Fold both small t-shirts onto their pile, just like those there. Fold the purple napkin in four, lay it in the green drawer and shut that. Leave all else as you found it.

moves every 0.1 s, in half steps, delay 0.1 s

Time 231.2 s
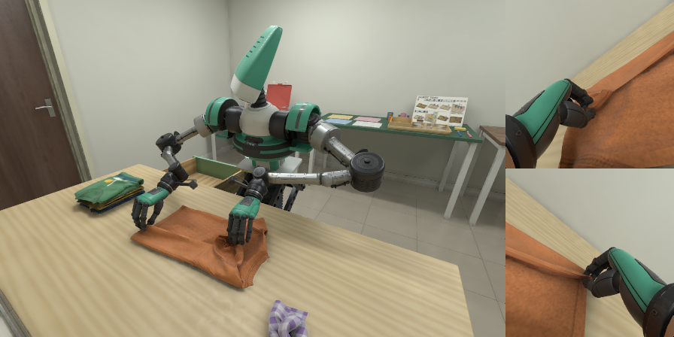C523 R411618412477589460457454422000t516541623i522555625m504553625r488550621l473551609e395582529 L486617395484591463537541584000t515457622i521443626m504445625r487449621l472447610e585570412

R504496507i500503500m500506500r500508500l500506500 L502496508t500508502i500498500m500497501r500492500l500493500
R504496507t499488501i500509500m500511500r500509500l499510500 L503498510t500514502i500491500m500492501r500491500l501493500
R507496508t500495501i500503500m500503500r500505500l500505500 L503498510t500507501i500496500m500496500r500496500l500495500
R507496508t500493500i500506500m500506500r500508500l500508500 L502498508t500509500i500492500m500492500r500492500l500492500
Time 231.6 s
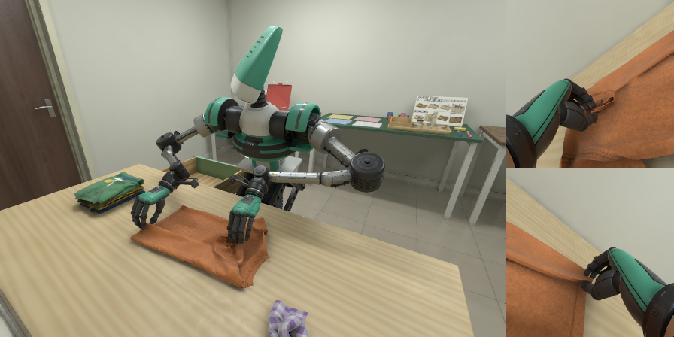C523 R411618414477589460457454422016t515532624i521562625m504563625r488561621l472562609e394582530 L486617397484591463537541583015t515468624i521438625m504438625r487438621l473437610e585570413

R504496507t500493500i500507500m500506500r500509500l501509500 L502496508t500506500i500493500m500493500r500493500l500492500
R506494510503500498500t500494500i500506500r500507500 L503494514502500499500m500495500r500494500
R512490516507500496500 L505492518503500498500i500498500
R513482520509500495500l500501500 L505486518506500499500
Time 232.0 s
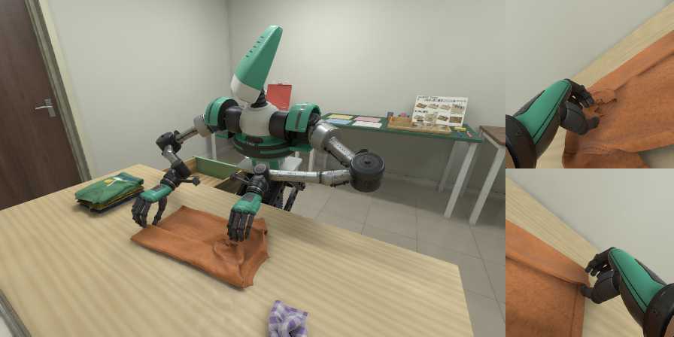C523 R413617416478590461457455422029t515525624i521569625m504569625r488570621l473572609e394582531 L487616399484592464537540584029t515475624i521431625m504431625r487431621l473429610e585570413

R513478520512502493500 L505482513506500499500
R513474520516504491500e492478493 L502478508507498496500
R513470520516504488500 L501474502510496494500
R513468518516504488500 L499470498513496495500
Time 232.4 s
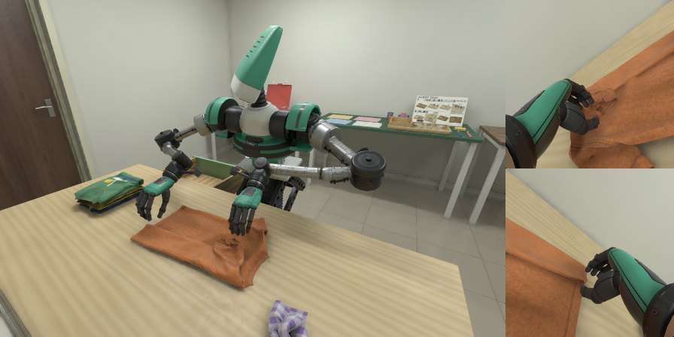C523 R416612421483594470453466419030t515524624i521569625m504569625r488570621l472572609e393579531 L488612402486594468537535586030t515475624i521431625m504431625r487430621l473429610e586568412

R512470516516504491500 L500470500513498495500
R510470513514504492500 L499470498509498495500e492480491
R508474509512504493500 L499474498507498496500
R504486507 L500484500
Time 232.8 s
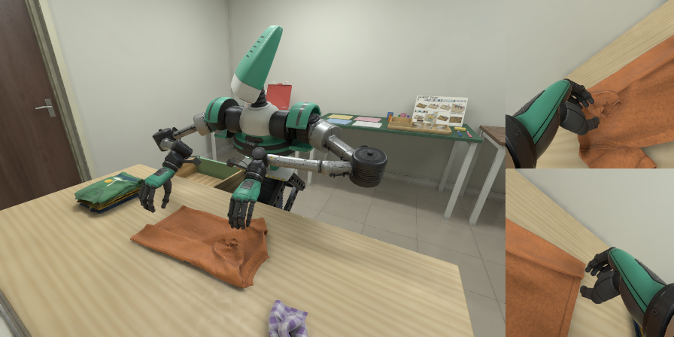C523 R418606424489598481449478417030t515524624i521569625m504569625r488570621l472572609e392575528 L488606402490596476536526589030t515475624i521431625m504431625r487430621l473428610e584565411

R501494502 L500494500
hold
hold
B499500500
B490500500
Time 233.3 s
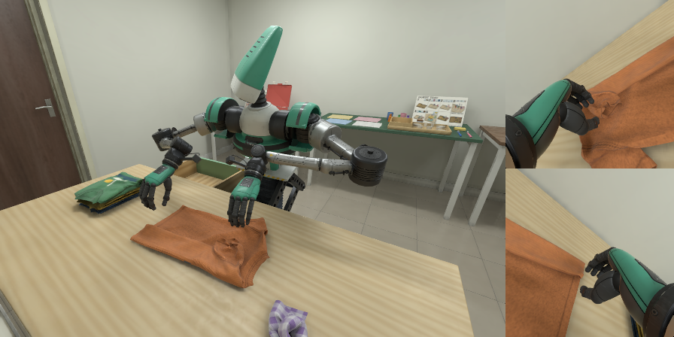C523 R419605425489598483448480417030t515524624i521569625m504569625r488570621l472572609e392575527 L488605402491597477536525590030t515475624i521431625m504431625r487430621l473428610e584564410

B476500500
B462500500
B454500500
B454500500
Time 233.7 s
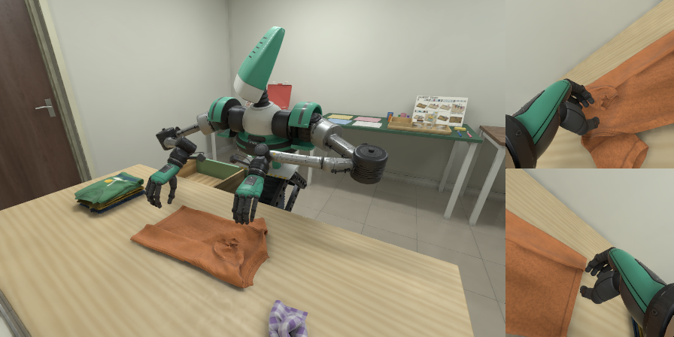C523 R423605432489598483448480417030t515524624i521569625m504569625r488570621l472572609e397575535 L492605409491597477536524590030t515475624i521431625m504431625r487430621l473428610e589564418

B463500501
B479500501
hold
hold
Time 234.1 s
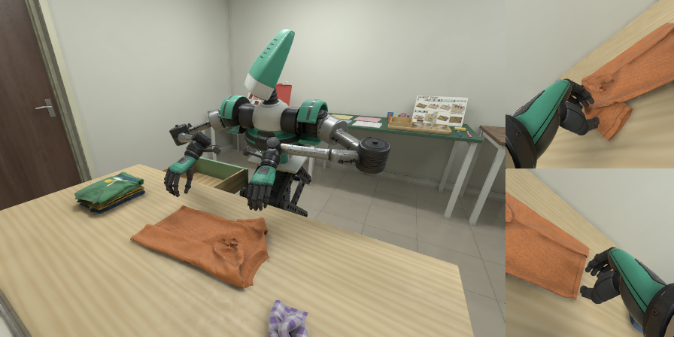C523 R433604447489598482448479417030t515524624i521569625m504569625r488570621l472572609e405575548 L502604424490597476536526590030t515475624i521431625m504431625r487430621l473428610e597564432

hold
R502496503
hold
hold
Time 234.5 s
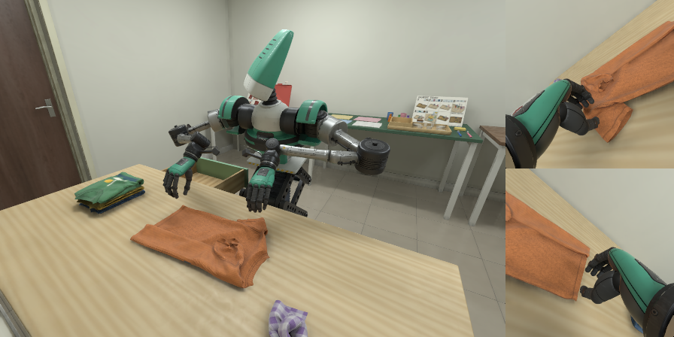C523 R432605446489598483448480417030t515524624i521569625m504569625r488570621l472572609e405575548 L501605423491597477536525590030t515475624i521431625m504431625r487430621l473428610e597564431

hold
hold
hold
hold
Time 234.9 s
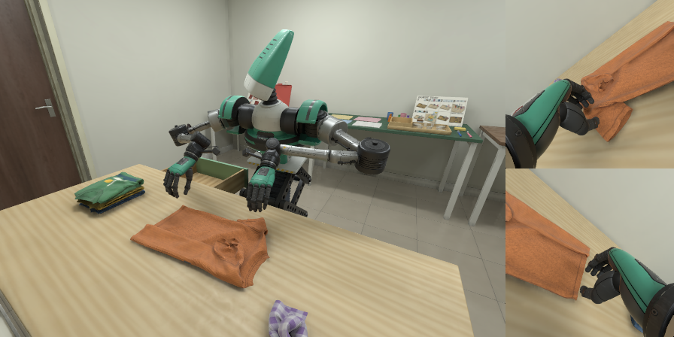C523 R432605446489598483448480417030t515524624i521569625m504569625r488570621l472572609e405575548 L501605423491597477536525590030t515475624i521431625m504431625r487430621l473428610e597564432

R501502502502500499500 L504502503503506498500
R499506503505498497500 L504506503505512497500
R499510503507498496500 L506508503507516496500
R499510503507498496500i500501500m500501500 L509510504510520494500t500501500l500499500
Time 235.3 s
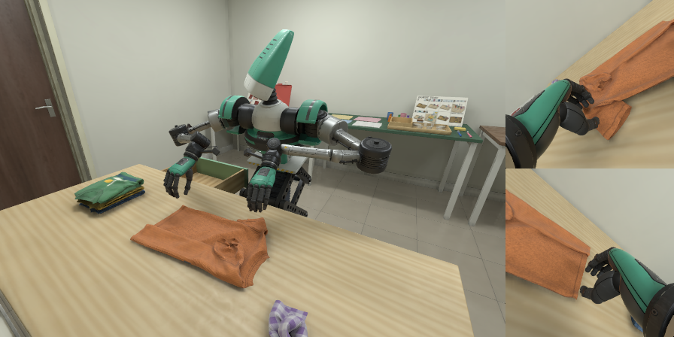C523 R432606446490598485449482416030t515524624i521569625m504569625r488570621l472572609e405575548 L502606423491597479540523589030t515475624i521431625m504431625r487430621l473428610e599563432

R499510503509498495500 L510512506511522491500
R499512503509498492500 L510512506509522492500
R499512503509496492500 L507512505510524494500
R499512503509496495500t500499500r500501500l500501500 L507512505512524493500i500499500m500499500r500499500
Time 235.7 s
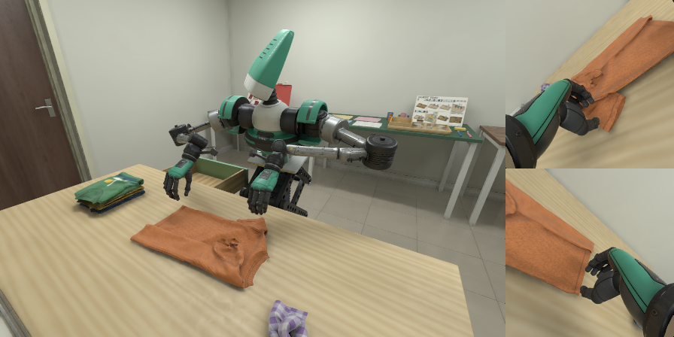C523 R432608447494599491449489415031t515524624i521570625m504570625r488570621l472572609e405575547 L504608425494599488555514583031t515476624i521431625m504431625r487430621l473428610e605561435

R499512503509498495500 L509510504512522493500
R499512503509498495500 L509510504510520494500
R499510503507498496500 L507510505509518495500
R499506503505498497500 L505508504507514496500
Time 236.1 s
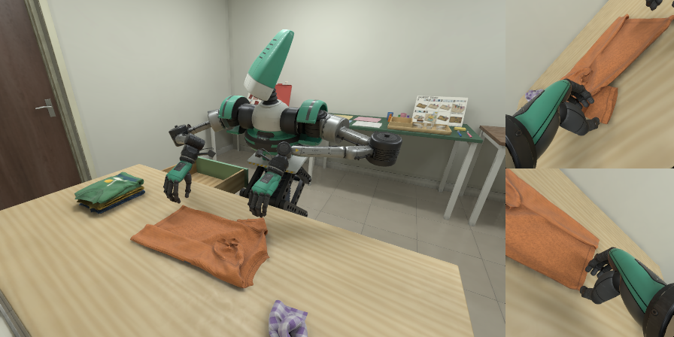C523 R432611448499600497451497413032t515523624i521570625m504570625r488571621l472573609e405575547 L506611426498600497568504573032t515476624i521430625m504430625r487429621l473428610e609559438

L504504503
L503500501502502499500
R500500500
hold
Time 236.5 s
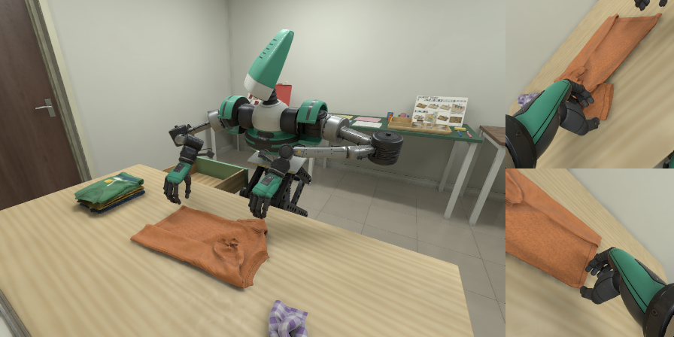C523 R432612448500600500452500412032t515523624i521570625m504570625r488571621l472573609e405575546 L507612426500600500573500568032t515476624i521430625m504430625r487429621l473428610e610559438

hold
hold
R503504501t500501500i500499500r500499500l500499500 L500504504i500501500m500501500r500501500
R505510504t500502500i500498500m500498500r500498500l500498500 L499510507498500501500t500499500r500502500l500501500
R507516505498500501500t501505499m500499500 L500516509t500495500i500501500
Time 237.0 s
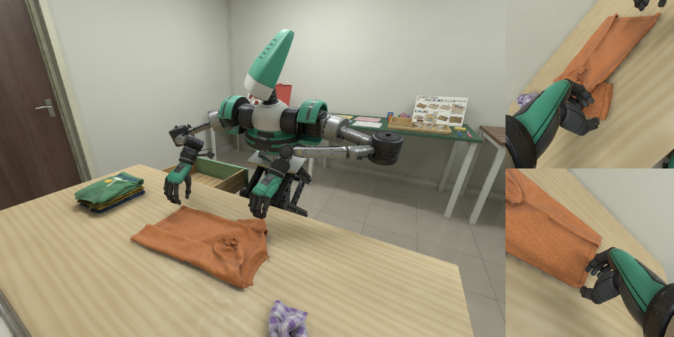C523 R432613448500600500452500412031t515524624i521570625m504570625r488570621l472572609e405575546 L507613427500600500573500568031t515476624i521430625m504430625r487430621l473428610e610559438

R506520503t500502500m500499500 L502518508498500501500t500499500i500501500m500501500
R505522502498500501500t500503500i500498500r500499500l500499500 L502520508t500496500i500502500m500502500
R503520501498500501500t501508499i500495499m500498500 L502522503498500501500t500501500i500501500m500501500
R501520502t500499500i500499500m500499500 L501522502
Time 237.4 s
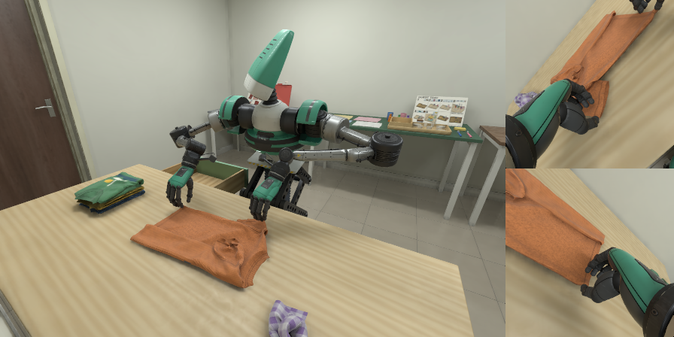C523 R433617449499600499452498412025t515528624i521567625m504569625r488569621l472571609e406577547 L507617428499600499573501568026t515473624i521432625m504432625r487431621l473429610e611560439

R501520502i500502500 L501522502t500502500
R500518500 L500518500
R500514500 L500514500
R500508500
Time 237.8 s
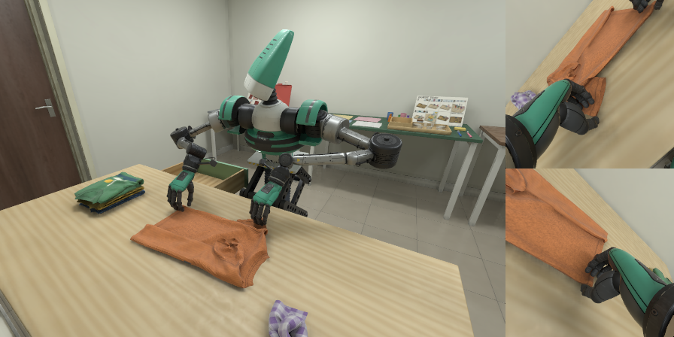C523 R433621449499600498452498412027t515526624i521568625m504568625r488568621l472570609e406578548 L507621428499600498573502568028t515474624i521432625m504432625r487431621l473429610e610562439

L501502502
hold
Lm500499500
Rt500502500i500498500m500498500r500498500l500498500 Lt500498500i500501500m500501500r500502500l500503500
Rt500503500i500499500m500499500r500495500l500495500 L500502500t500497499r500506500l500506500
Rt501507499i500497500m500499500l500495500 L499502498t501492499i500503500m500502500r500505500
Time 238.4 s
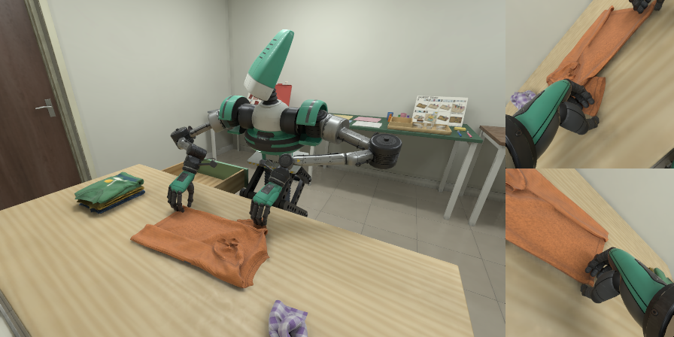C523 R433622449499600498452498413025t515527624i521567625m504567625r488567621l472569609e406579548 L507622428499600498573502568026t515474624i521432625m504432625r487432621l472430610e610562439

Rt500503500i500496500m500497500r500498500l500498500 L499502498t500497500i500503500m500504500r500502500l500502500
R499500498t500502500i500498500m500499500r500497500l500497500 L499502498t500498500i500501500m500501500r500502500l500502500
Rt500507498i500496499m500497500r500497500 L499502498t500492498i500505499m500502500r500503500l500503500
R499500498t501515496i500492498m500496499r500497500l500497500 L497502499t501485496i499508498m500504499
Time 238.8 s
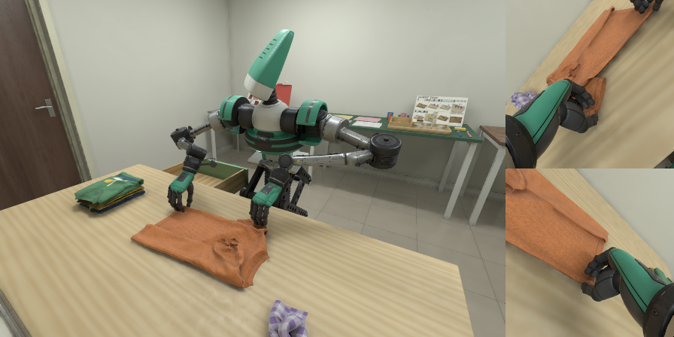C523 R433622449499600498452498413018t515531624i521564625m504565625r488563621l472564609e406579548 L507622428499600498573502568019t515469624i521435625m504435625r487437621l472435610e610562439

Rt501514496m500496499r500498500 L497502499t501487496r500502500l500502500
R499500498i500495498m500496499r500498500l500498500 L499502498t501492497i500505499m500503499r500502500l500502500
Rt500505498i499496499m500497499r500497500l500497500 L499500498t500496499i500504500m500503500r500503500l500503500
L499500498i500504499
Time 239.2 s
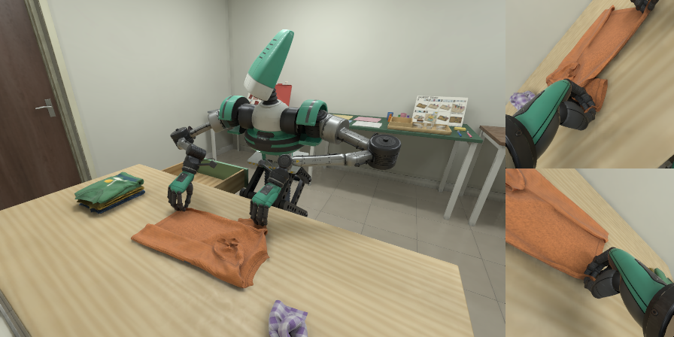C523 R433622448499600498452498413001t516543621i521558623m504561624r488559621l472562609e406579548 L506622428499600498573502568001t516456620i521441624m504439623r487440621l472438610e610562438

Lt500496499i500504499m500502500r500502500l500502500
Rt501506498i500495499m500497500r500499500l501499500 Lt501494498i500505499m500502500r500502500l500502500
Rr500499500
Rl500499500 Lm500502500r500502500l500502500
Rt501507498i500494498m500497499r500498500l500498500 Lt500493498i500506499
Li500506498m500502499
Rm500497499 Lt500492497m500502499r500501500l500501500
Rt501508497m500497499r500499500l500499500 L500502500i499507498m500503500r500502500l500502500
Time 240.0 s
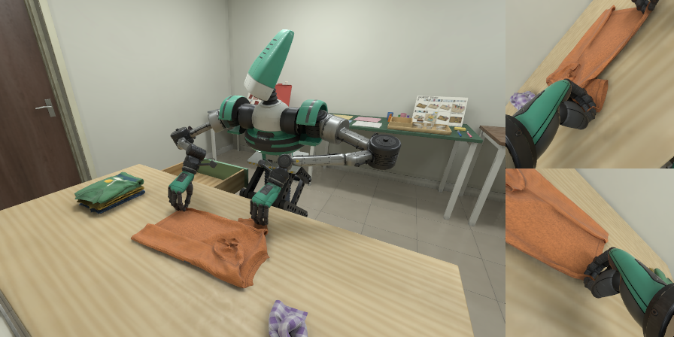C523 R433622448499600498452498413000t516543621i521558624m504559624r488555621l473557609e407579548 L506622428499600498573502568000t516457621i521443625m504443624r487445622l472443610e609562438

hold
Ri500493498m500497499
Lt501490497m500502499r500501500
R499500498 Li500508497m500502499l501501500
Rm500497499r500499500l500499500 Lr500501500
Rt501509497 Lt501490496m500503499r500501500
hold
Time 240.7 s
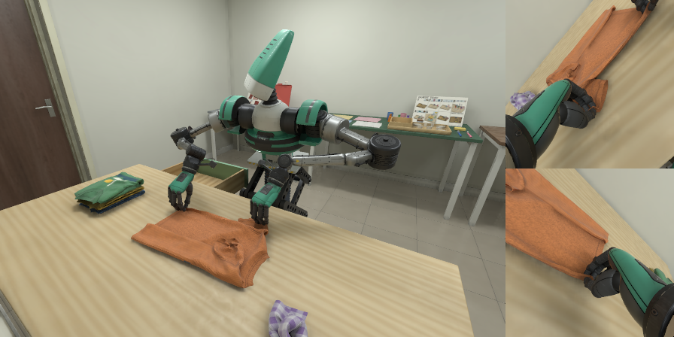C523 R433622448499600498452498413000t515543622i521557625m504557624r488554621l472556609e407579548 L506622428499600498573502568000t516457622i521442625m504444624r487447622l473445610e609562438

Ri499493498 L500500500
R500496500m501497500 L502490499
R500490500m501497499r500499500 L501478497502502499500
R499486498t501510496i499492497l500499500 L500468496502504499500
R499484498502500499500m500497499 L500464496500504500500
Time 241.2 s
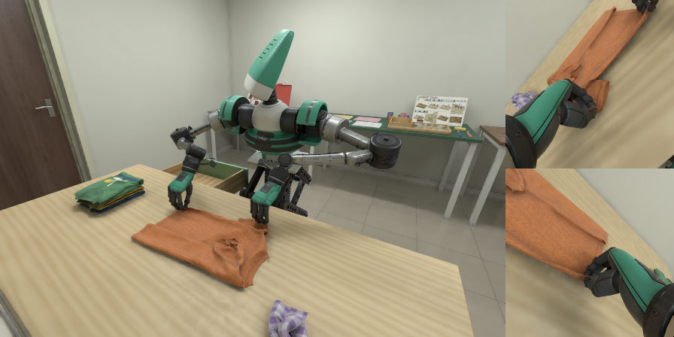C523 R433621448499600498452498413000t515543622i521557625m504556624r488553621l472556609e406579548 L506619427499600499573501568000t516456622i521442625m504445624r487447622l473445610e610561438

R498484497 L499460494500504500500l500501500
R497484495502500499500 L497460490502504499500e498482497
R497484495502500499500 L498458488502504499500e498480497
R496482493502500499500t502510496e497488490 L496456484503504496500
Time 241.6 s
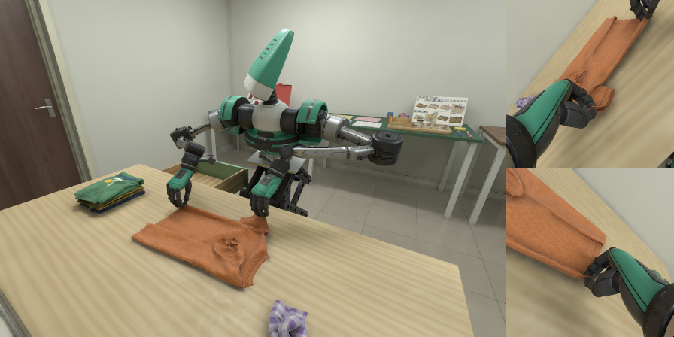C523 R433618447500600500452499413000t515543622i521557625m504556624r488553621l472555609e406578546 L506611426499600500576501565000t516456622i521442625m504445624r487448622l473446610e610558438

R495482491503500498500 L489454476503502496500
R492480486503500498500 L482454469503500496500
R492484482505500497500 L477456460503500496500
R489484481505500497500 L475460455504500495500
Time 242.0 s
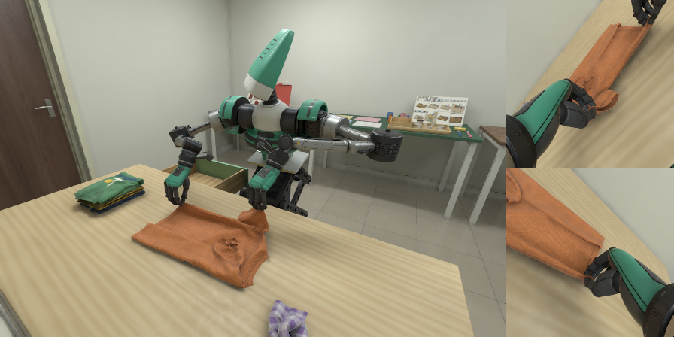C523 R431614445501600502452502413000t515543622i521557625m504556624r488553621l472555609e406576544 L504602421502600501576498564000t516456622i521442625m504445624r487448622l473446610e607556436

R489486481505500497500 L473470451504500495500
R488488479507500496500 L473478451504500495500
R489492476509500495500 L472484449505500493500
R486492476509500495500 L470488446507500492500
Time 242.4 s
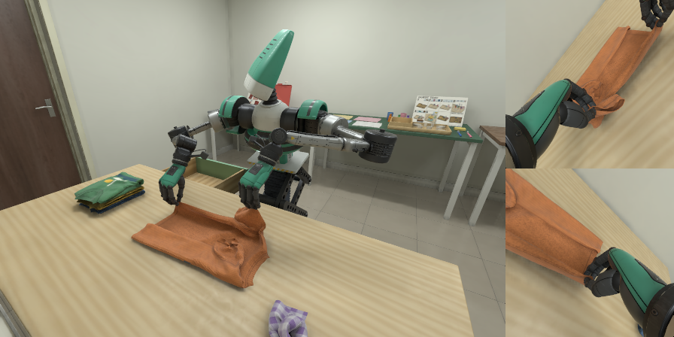C523 R429611441504600507452507413000t515543622i521557625m504556624r488553621l472555609e407575538 L498595411505600505576493564000t516457622i521442625m504445624r487448622l473446610e599555431

R486494476509500495500 L467494445507500492500e444492478
R488498475509500495500 L465500446507500492500
R486502476509500495500 L466510448506500490500
R486504476509500495500m500497499 L466520448506500490500
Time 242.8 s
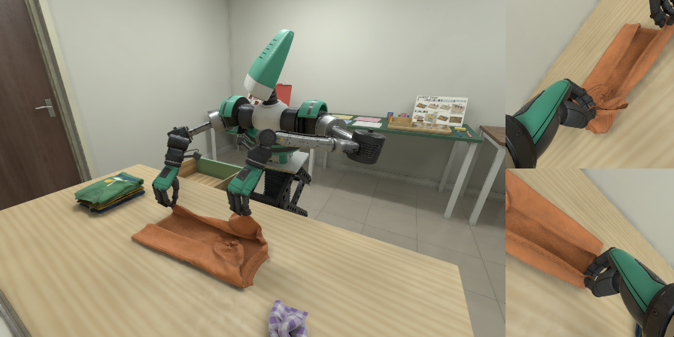C523 R427610436507599514452516414000t515543622i521557625m504556624r488553621l472555609e408574531 L491594399512599511576484563000t516457622i521442625m504445624r487448622l473446610e586554426

R486506476509500495500 L467528450507500492500
R489508476507500496500 L469532453505500493500
R489510481505500497500 L472534458503500494500
R490508483505500497500 L475532464503500494500
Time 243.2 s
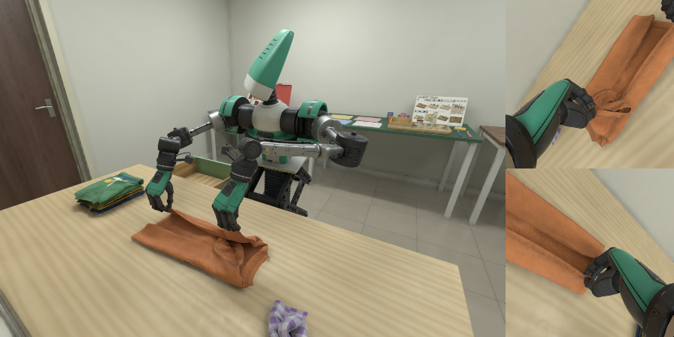C523 R424612431511597520453523415000t515543622i521557625m504555624r488553621l472555609e411573525 L484599388519597517574475562000t516457622i521442625m504445624r487448622l473446610e572555424

R491508484503500498500 L477532467503498494500
R492510486503500498500 L479532471503498496500
R493512488 L481532474503500496500
R494510490502500499500 L485530477503500496500
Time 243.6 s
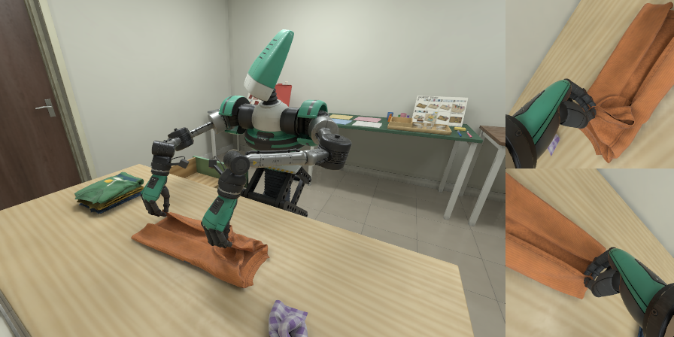C523 R422614427513596524454527416000t515543622i521557625m504555624r488553621l472555609e413573520 L479606381524595520573469561000t516457622i521442625m504445624r487448622l473446610e561557424

R495510491502500499500 L487528480501500497500
R496508493502500499500 L488522484501500497500
L493512492
R500500500
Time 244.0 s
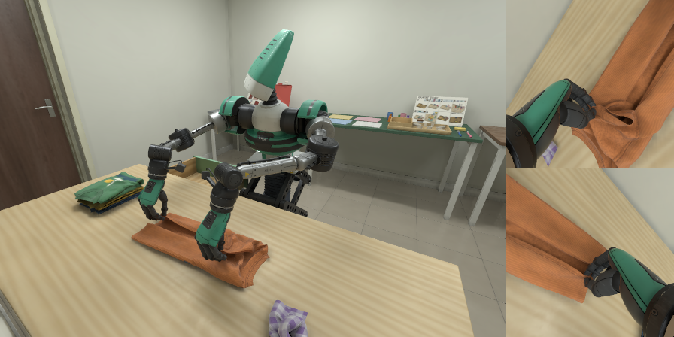C523 R421616425514596526454529416000t515543622i521557625m504555624r488553621l472555609e415573518 L476612377526594522572465560000t516457622i521442625m504445624r487448622l473446610e552559426

hold
hold
hold
hold
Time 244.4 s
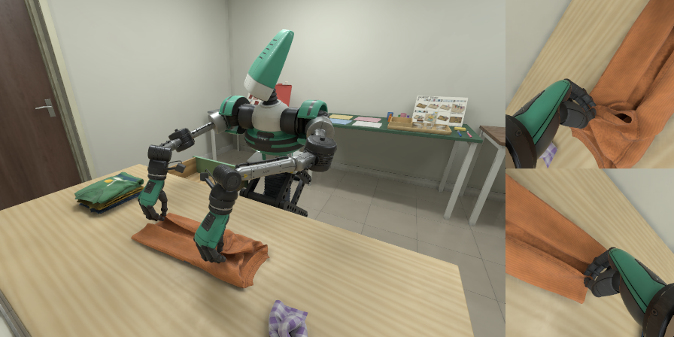C523 R421616425514596526454529416000t515543622i521557625m504555624r488553621l472555609e415573518 L476613376526594522572466561000t516457622i521442625m504445624r487448622l473446610e552559426

hold
R500502500502500499500 L497504499
R499504498505500497500 L495508498502500499500
R498504497505500497500 L493510499
R498504497505500497500 L493510499501500497500
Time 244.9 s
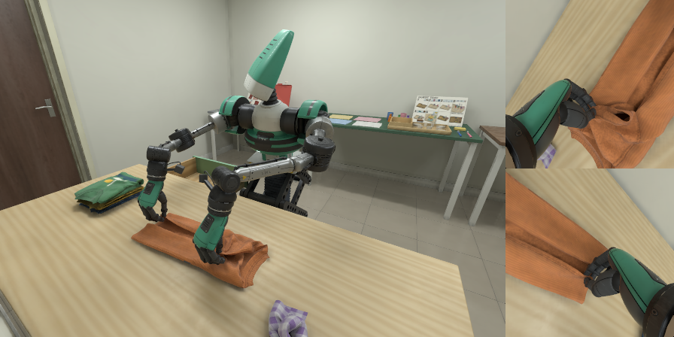C523 R420617425515595528454532417000t515543622i521557625m504555624r488553621l472555609e415573517 L475614376527594523572465560000t516457622i521442625m504445624r487448622l473446610e550559426

R499504498505500497500r500499500 L493510499501500497500
R499504498503500498500 L495508498501500497500
hold
R500500500 L500502500
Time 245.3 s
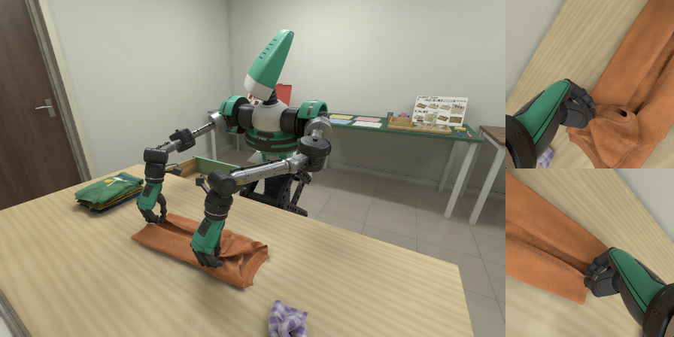C523 R420618424517594531455535418000t515543622i521557625m504555624r488552621l472555609e417573515 L474616376528593524571463560000t516457622i521442625m504445624r487448622l473446610e546560427

L500500500
hold
hold
R499498498 L497498499
R497498495t501506498i500495498m500499499r500502500l500502500 L495496496t500494498i500506498m500501500r500498500l500498500
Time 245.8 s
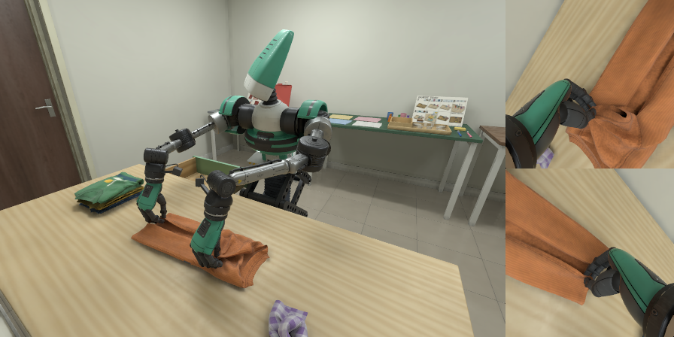C523 R420618424517594531455535418000t515543622i521557625m504555624r488552621l472555609e417573515 L474616376528593524571463560000t516457622i521442625m504445624r487448622l473446610e546560428

R496496493t501496501i500501500m500504500r500507500l500506500 L494496494t499504501i500500499m500496501r500493500l499493500
R496496493t500491502i500503501m500505501r500508500l500506500 L494498494t499509502i500498500m500495501r500493500l499492500
R496498493t500484502i500509501m500510501r500512500l500509500 L494498494t499516502i500492500m500490500r500489500l500490500
R496498493t500492502i500504501m500503501r500504500l500504500 L493496495t499508501i500496501m500497500r500497500l500496500
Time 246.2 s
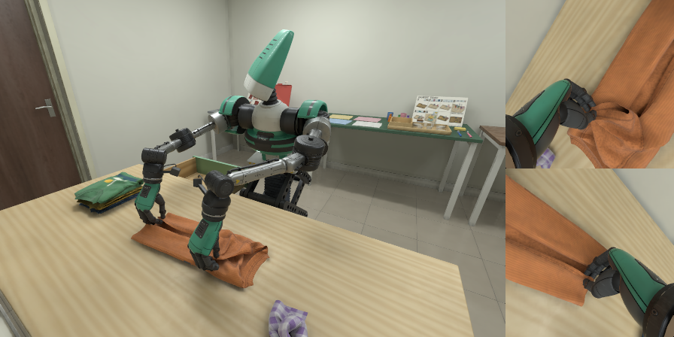C523 R419618423517594531455535418007t515537623i521559625m504560625r488559621l472561609e418572514 L473616375528593524571463560007t515463624i521441625m504441625r487441622l472439610e543559428

R497496495t500492501i500506500m500506500r500506500l500508500 L494496497t500508500i500494500m500494500r500494500l500493500
R494496494t500494500i500506500m500506500r500506500l500508500 L494498494t500507500i500494500m500494500r500493500l500492500
R493492488498498501500 L491494491499502503500t500506500
R490486483495494503500 L487488489497506504500
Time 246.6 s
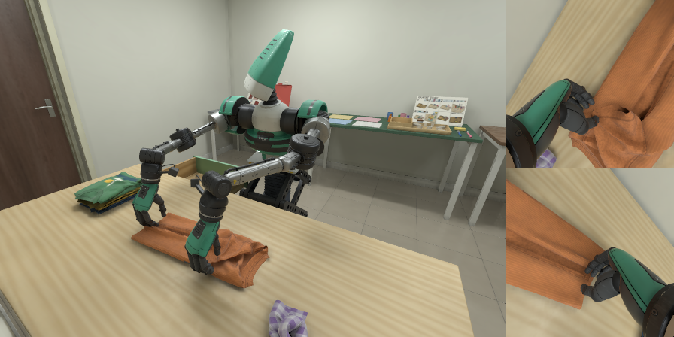C523 R418617421517594531455535418027t515526625i521568626m504568625r488568621l472570609e418571512 L471615373528593524571463560027t515474624i521432625m504433625r487432622l472430610e540559430

R493480488491490505500e493488504 L485484490496508505500
R495476496489488504500t500499500 L487480493494508506500
R497472504487484505500 L488474500493510508500
R498470505487482505500 L490472503492512511500
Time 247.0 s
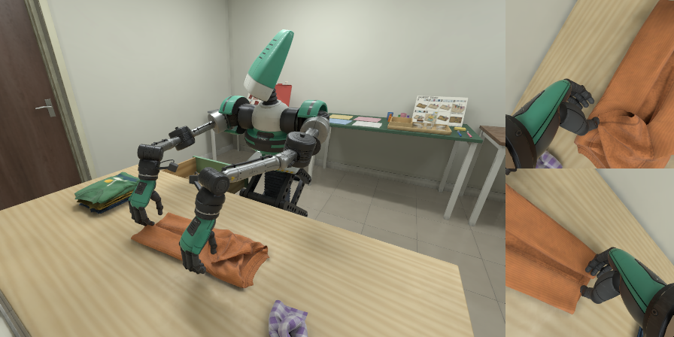C523 R416613419512596525461528412030t515525624i521570626m504570625r488570621l472572609e418569512 L468612371526595519576468557030t515476624i521431625m504431625r487430622l472428610e537557431

R498470508487482505500 L491470505492512511500e532490487
R498472508489482504500 L490470506494512510500
R497474511490486503500 L491470508494510510500
R497480511492488502500 L492476507496508509500
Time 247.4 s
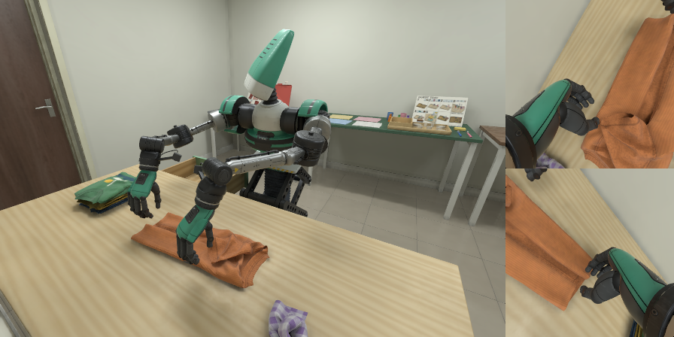C523 R416607420505598517472518406030t515524624i521570626m504570625r488570621l472572609e414569518 L465605372520597512583477551030t515476624i521431625m504431625r487430622l472428610e543555428

R498486505
R500494500498498501500 L500494500
L500498500
hold
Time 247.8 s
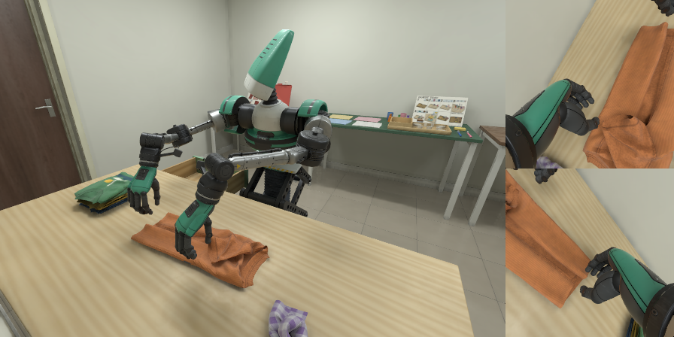C523 R415604421503599514476515404030t515524624i521570626m504570625r488570621l472572609e412569521 L465603372517598510585480549030t515476624i521431625m504431625r487430622l472428610e545555427

hold
R502500503 L502500503 B501500500
R504500507 L504500507 B503500500
R503500510 L505500509 B505500500
R506500510 L508500509 B507500500
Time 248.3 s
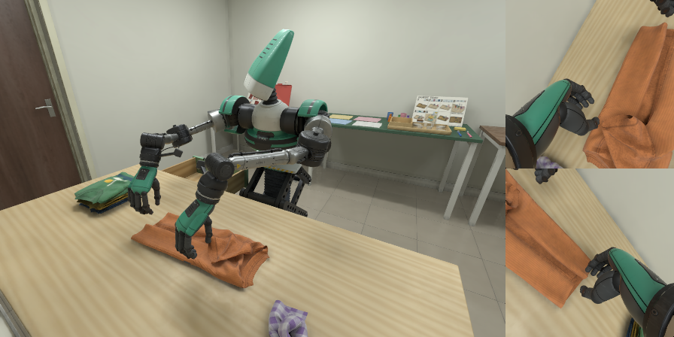C523 R416604421503599514476515404030t515524624i521570626m504570625r488570621l472572609e411569521 L465603373517598510585480549030t515476624i521431625m504431625r487430622l472428610e546555427

R509500516 L509500516 B509501500
R511498519 L511500519 B511501500
R512498521 L513502520 B512500500
R513500523 L514502522 B513500500
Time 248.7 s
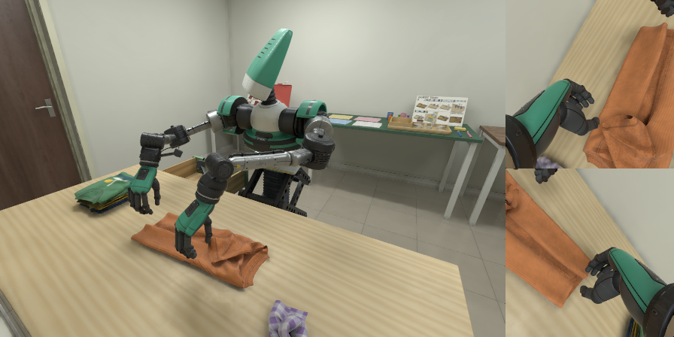C523 R416604421503599514476515404030t515524624i521570626m504570625r488570621l472572609e408570520 L465603373517598510585480549030t515476624i521431625m504431625r487430622l472428610e549556422

R514500524 L513500527 B514501500
R515500526 L516498528 B516501500
R517500527 L517498527 B516501499
R515500526 L516500525 B516501499
